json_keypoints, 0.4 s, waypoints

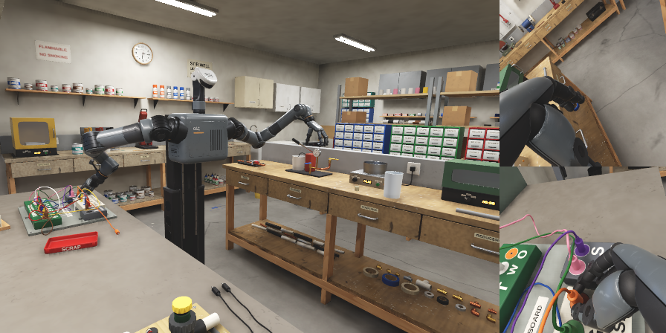R -426 -466 67, 21 -70 -68, -95 1 -31, 3, tips 15 33 123, 25 61 125, 6 45 63, -14 43 56. L 332 636 358, 0 0 -100, -100 0 0, 96, tips 17 13 122, 29 -106 123, 6 -107 125, -18 -107 121. Base. Camera 1331 -829 503, -72 67 -17, 68 73 2
{"right": {"points": [-451.3, -382.3, 148.5, -414.6, -466.3, 70.2, -436.8, -466.0, 63.0], "thumb": [15.0, 33.5, 123.1], "index": [24.8, 61.1, 125.1], "middle": [5.6, 45.4, 63.3], "ring": [-13.6, 42.9, 55.9]}, "left": {"points": [332.2, 635.8, 477.8, 274.2, 635.7, 357.7, 390.2, 635.7, 357.8], "thumb": [16.8, 12.6, 122.0], "index": [29.1, -106.0, 123.5], "middle": [5.6, -106.9, 124.6], "ring": [-18.0, -107.0, 121.0]}, "base": [0.0, 0.0, 0.000]}

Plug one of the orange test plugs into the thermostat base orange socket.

{"right": {"points": [-450.7, -383.0, 147.5, -413.1, -467.0, 69.4, -437.0, -466.7, 61.6], "thumb": [16.0, 31.2, 123.1], "index": [24.7, 62.7, 125.0], "middle": [5.6, 44.4, 66.3], "ring": [-13.6, 41.9, 58.9]}, "left": {"points": [332.3, 635.4, 478.0, 274.3, 635.4, 357.9, 390.3, 635.4, 358.0]}}
